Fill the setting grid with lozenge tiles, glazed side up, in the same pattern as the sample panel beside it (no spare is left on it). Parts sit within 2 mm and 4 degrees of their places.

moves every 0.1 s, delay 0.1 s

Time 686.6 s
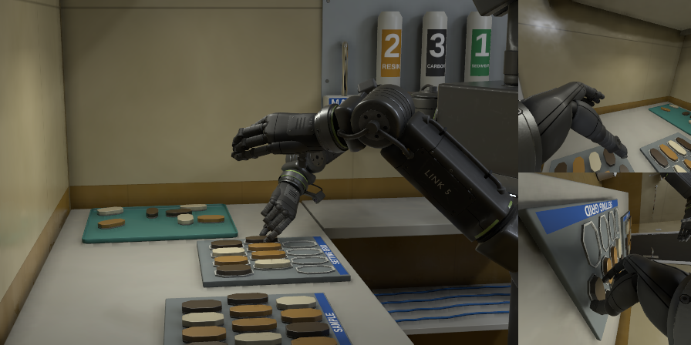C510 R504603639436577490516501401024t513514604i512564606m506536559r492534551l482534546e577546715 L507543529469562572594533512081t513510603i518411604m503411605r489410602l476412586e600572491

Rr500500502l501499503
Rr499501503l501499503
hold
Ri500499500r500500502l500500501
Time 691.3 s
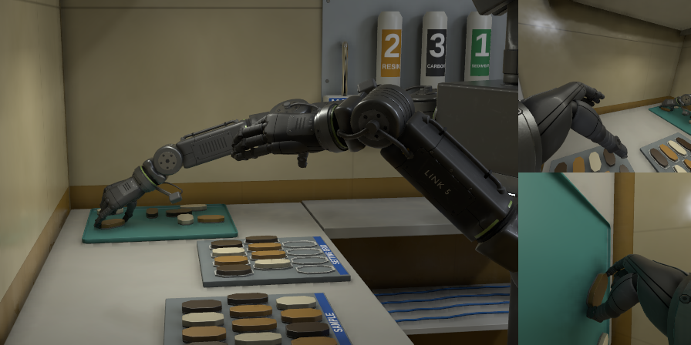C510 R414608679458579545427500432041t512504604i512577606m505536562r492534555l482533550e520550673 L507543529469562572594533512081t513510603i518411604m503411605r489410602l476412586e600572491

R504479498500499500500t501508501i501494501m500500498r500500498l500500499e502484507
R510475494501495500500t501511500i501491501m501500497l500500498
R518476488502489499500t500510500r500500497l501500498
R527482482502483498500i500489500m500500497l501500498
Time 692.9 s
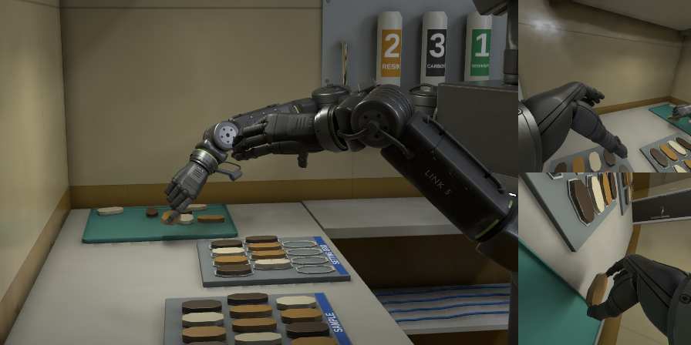C510 R458596647438578504505509401040t513505605i512577606m505537553r491534548l482534544e546543704 L507543529469562572594533512081t513510603i518411604m503411605r489410602l476412586e600572491

R563499454500468499500e510504505
R562500454500467499500e506504502
R562500455499466499500
R561501456499465499500
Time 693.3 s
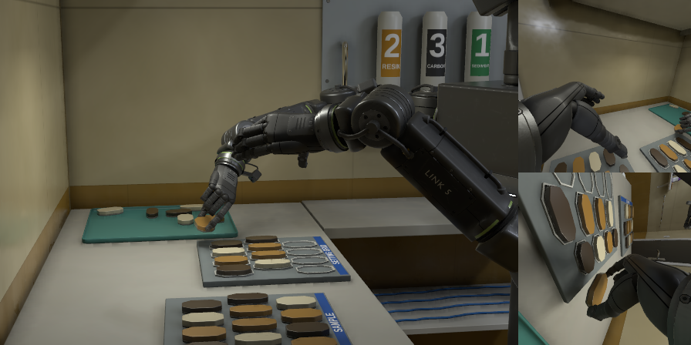C510 R478596632440578484538509408040t513505605i512577606m505537553r492535547l482535543e549545706 L507543529469562572594533512081t513510603i518411604m503411605r489410602l476412586e599572491

R560501456499465499500
R558502457499464499500
R556503458498464498500
R553503460498463498500
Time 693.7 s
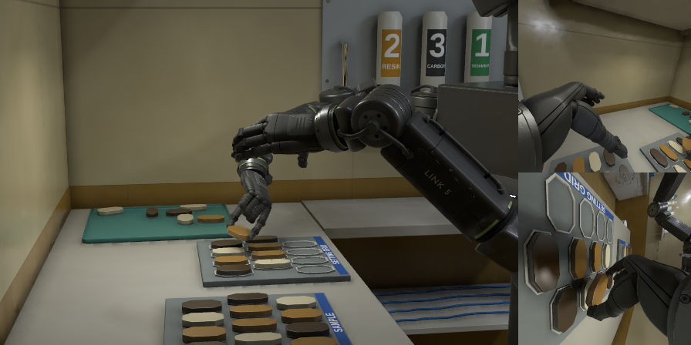C510 R498597616453579460572508431040t513505605i512577606m505537553r492535547l482535543e546544704 L507543529469562572594533512081t513510603i518411604m503411605r489410602l476412586e599572491

R550504461498463497500e470495480
R547505464498463497500e466492473 Le499499501
R544505466499462497500
R539506469499462497500
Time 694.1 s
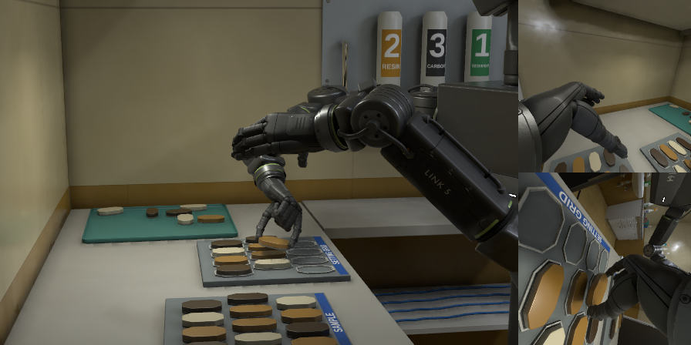C510 R514599604475579444594505465040t513505605i512577606m505537553r492535547l482535543e537542697 L507543529469562572594533512081t513510603i518411604m503411605r489410602l476412586e600572491

R535507472499462497500
R530511475499465496500
R525512478500469496500
R518510485500479497500
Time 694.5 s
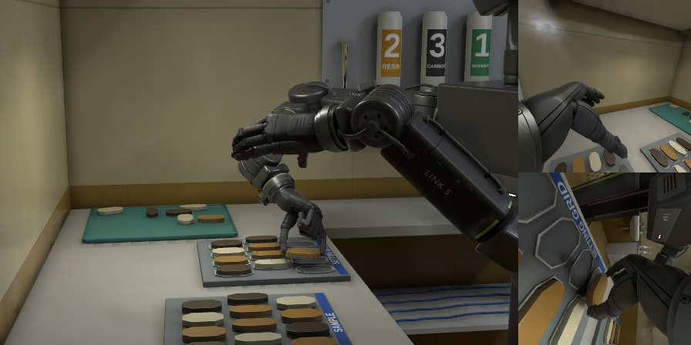C510 R525602596501579439600501504040t513505605i512577606m505537553r492535547l482535543e526541684 L507543528469562572594533512081t513510603i518411604m503411605r489410602l476412586e600572491

hold
hold
hold
hold
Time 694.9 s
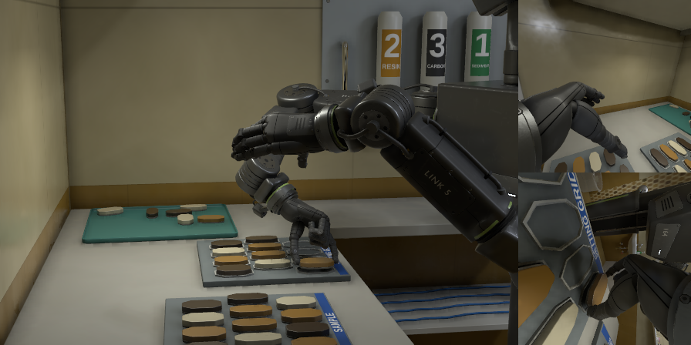C510 R528603594509579439599500514040t513505605i512577606m505537553r492535547l482535543e523542680 L507542529469562572594533512081t513510603i518411604m503411605r489410602l476412586e600572491

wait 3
R500499500
R500500500
hold
hold
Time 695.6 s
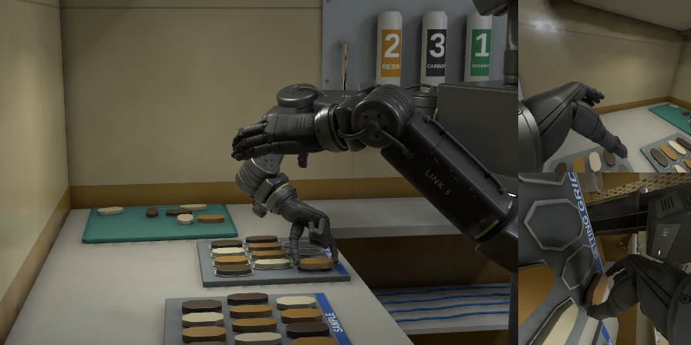C510 R527604594508579439599500513040t513505605i512577606m505537553r492535547l482535543e523542680 L507543528469562572594533512081t513510603i518411604m503411605r489410602l476412586e600572491

hold
R500503500t500507500i500493500r500501500
R500506500t500502500i500497500
Rt500499500i500501500r500499500
Rt500499500i500501500r500499500
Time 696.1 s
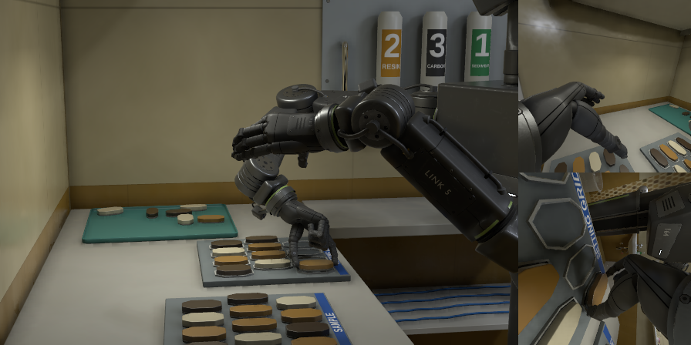C510 R527605594508579439599500513041t513504605i512578606m505537553r492536547l482535543e523543680 L507543528469562572594533512081t513510603i518411604m503411605r489410602l476412586e600572491

Rt500498500i500502500
Rt500499500
hold
R501497499t500497500m500499503r500500502l500499502
R501489499t500496500m500499506r500499505l500499504
R501480501500501501500m500499507
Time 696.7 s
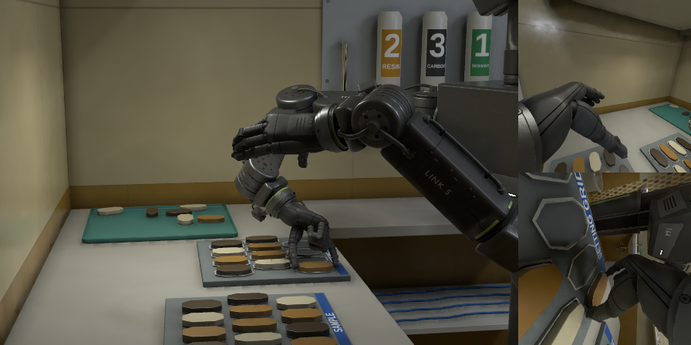C510 R527605594508579439599500513045t513501605i512580606m505537554r492535548l482534544e523543680 L507543528469562572594533512081t513510603i518411604m503411605r489410602l476412586e600572491

R498478507500507500500m500500505
R494480515500515500500i500501500m500500504r500500502l500500501
R489484522500524500500r500500502l500500501
R486488528501530500500l500500501
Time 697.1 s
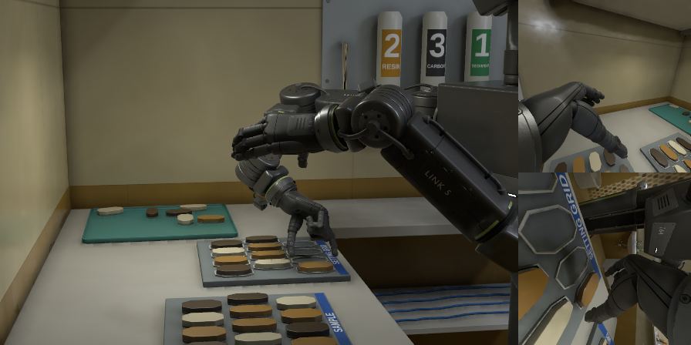C510 R525599596503579439600500504047t513498605i512580606m505536561r492534553l481534547e528542687 L507543528469562572594533512081t513510603i518411604m503411605r489410602l476412586e600572491

R482491532501533500500r500500502l501499503
R480493535501534500500
R478495538500535500500
R476495541500535500500
